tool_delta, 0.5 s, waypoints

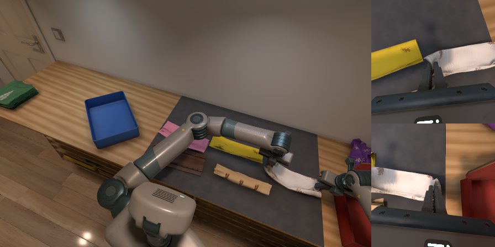R 642 849 398, 9 93 35, 87 10 -49, 3. L 450 850 513, 25 95 21, 83 -9 -55, 8. Base. Camera 1820, 3 74 67, 100 -3 0

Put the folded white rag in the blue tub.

R506443447499500503502 L511455439499499503499
